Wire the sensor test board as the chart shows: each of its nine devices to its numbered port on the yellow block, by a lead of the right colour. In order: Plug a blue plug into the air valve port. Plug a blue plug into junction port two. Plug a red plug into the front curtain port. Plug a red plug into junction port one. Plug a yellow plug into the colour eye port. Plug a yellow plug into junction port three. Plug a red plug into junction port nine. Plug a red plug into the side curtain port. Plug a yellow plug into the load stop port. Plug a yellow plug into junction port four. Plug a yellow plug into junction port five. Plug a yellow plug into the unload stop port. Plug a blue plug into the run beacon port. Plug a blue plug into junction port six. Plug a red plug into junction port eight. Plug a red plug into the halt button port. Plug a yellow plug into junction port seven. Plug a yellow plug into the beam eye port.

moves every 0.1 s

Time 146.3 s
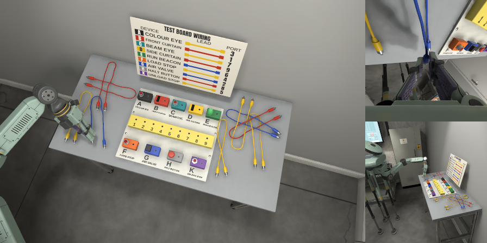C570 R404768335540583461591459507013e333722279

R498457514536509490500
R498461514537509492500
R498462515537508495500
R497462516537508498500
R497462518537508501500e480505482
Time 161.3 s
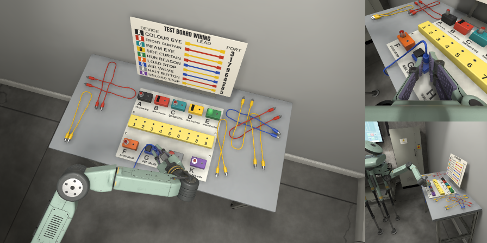C570 R475772318452558565580500559013e417716280

hold
hold
R500498500
hold
hold
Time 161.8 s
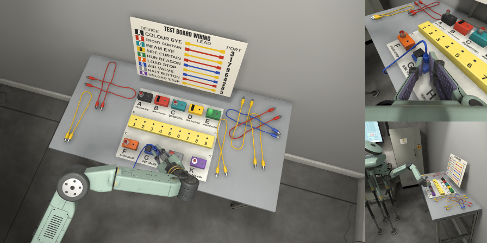C570 R475772318451558565580500560013e417716280

hold
R500500500
R500501500501500500510
R501501500500500500505
hold
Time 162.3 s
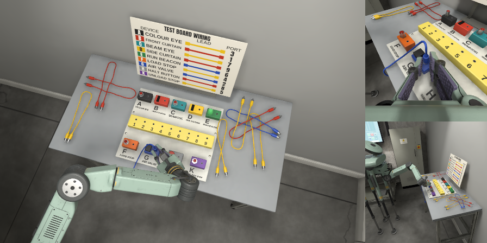C570 R475772318451558565580500560018e417716280

R500502499
hold
hold
hold
R498498503
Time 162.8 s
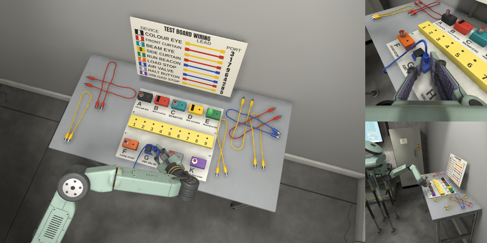C570 R475773318451558565580500560018e417717280

R496497506
R496497505
hold
hold
R500500500500500500490
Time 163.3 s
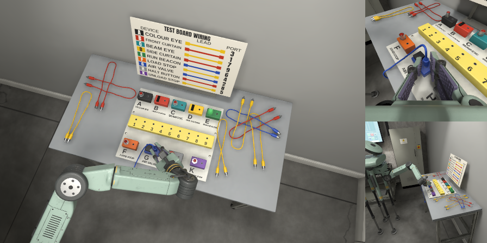C570 R474772319451558565580500560018e415716281

hold
hold
hold
hold
R500501500500500500494
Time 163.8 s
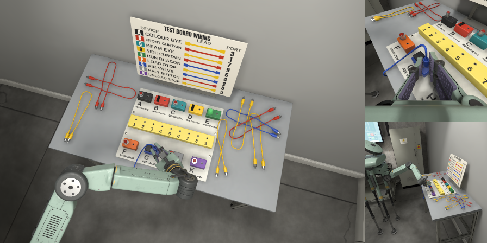C570 R474772319451558565580500560013e415716281

hold
hold
hold
hold
hold
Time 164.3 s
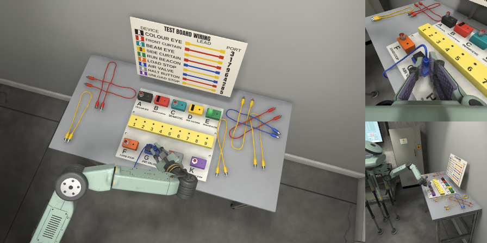C570 R474772319451558565580500560013e416716281

hold
hold
hold
hold
R500502499502500500500
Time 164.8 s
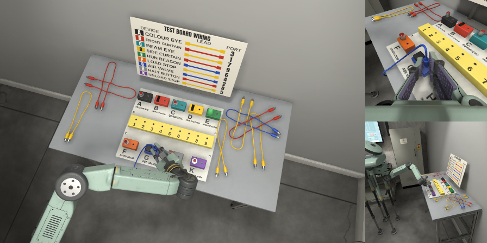C570 R474772319451558565580500560013e416716281

R501504499504500501500
R501507500
R500510501
R500509501
hold
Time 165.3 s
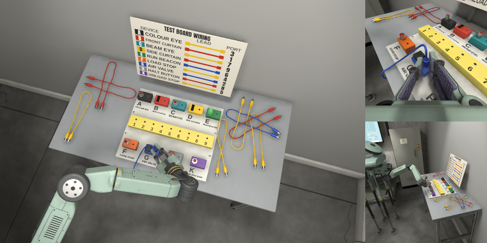C570 R474772319451554568580498560013e417717280

R500505501
R500502501
R500500500
R500498500
hold
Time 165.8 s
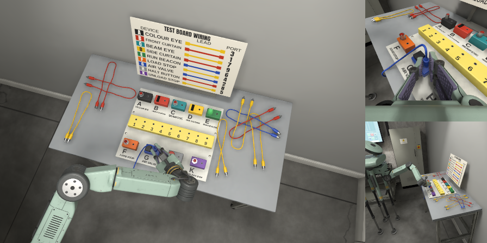C570 R474772319451555567580499560013e416716280

hold
R500498500501500500500
hold
hold
hold
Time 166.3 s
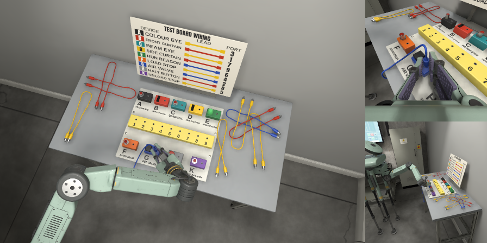C570 R474772319451555567580499560013e416716280

hold
hold
hold
hold
hold
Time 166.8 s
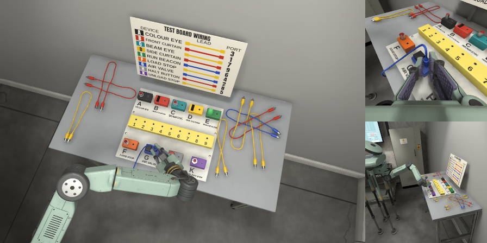C570 R474772319451555567580499560013e416716280

hold
R501501500
R501504500
R501505500
hold
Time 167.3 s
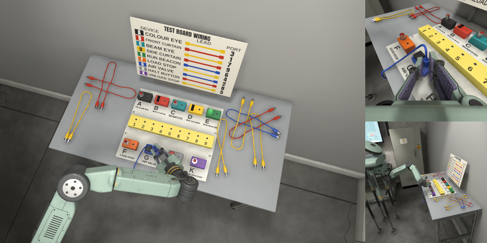C570 R474772319450554568580498560013e417717280

R500502500
R500500501
hold
hold
hold
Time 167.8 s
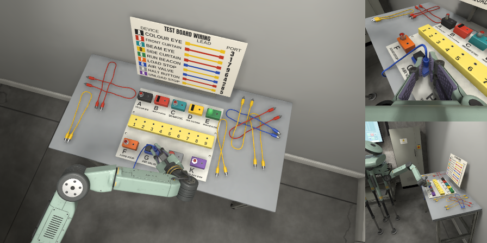C570 R474772319451555567580499560013e416716280

hold
hold
hold
hold
hold
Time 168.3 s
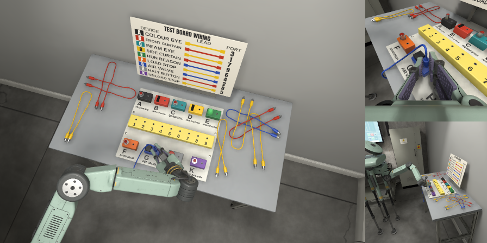C570 R474772319451555567580499560013e417716280

hold
hold
hold
hold
hold
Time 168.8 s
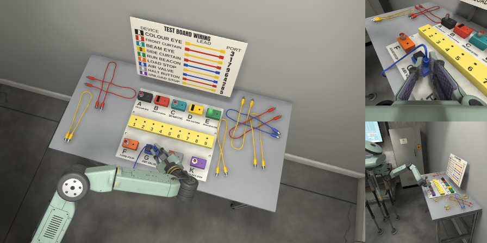C570 R474772319451555567580499560013e416716280

hold
hold
hold
hold
hold
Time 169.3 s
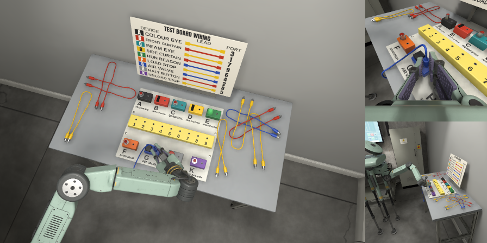C570 R474772319451555567580499560013e416716280

hold
hold
hold
hold
hold
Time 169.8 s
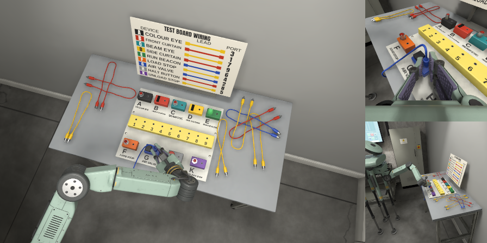C570 R474772319451555567580499560013e416716280

hold
hold
hold
hold
hold
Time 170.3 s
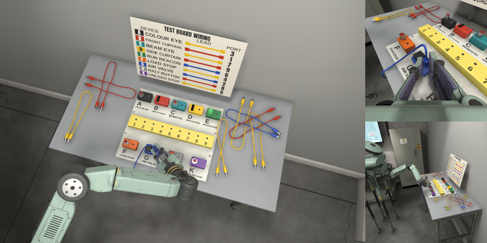C570 R474772319451555567580499560013e416716280

hold
hold
hold
hold
hold
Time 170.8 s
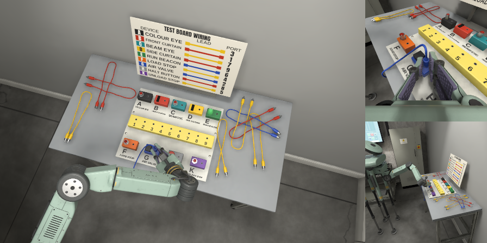C570 R474772319451555567580499560013e416716280

hold
hold
hold
hold
hold
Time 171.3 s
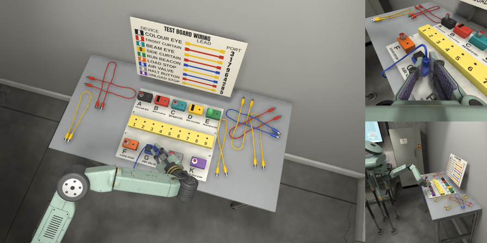C570 R474772319451555567580499560013e416716280

hold
hold
hold
hold
hold
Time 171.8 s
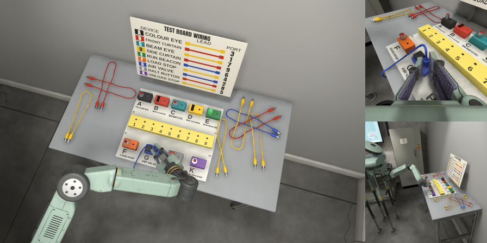C570 R474772319451555567580499560013e416716280

hold
hold
hold
hold
hold
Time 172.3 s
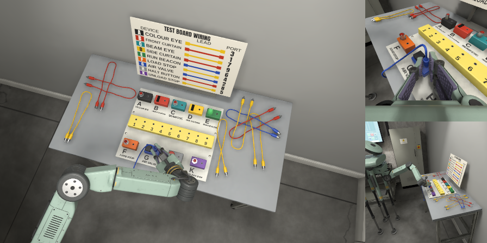C570 R474772319451555567580499560013e416716280

hold
hold
hold
hold
hold
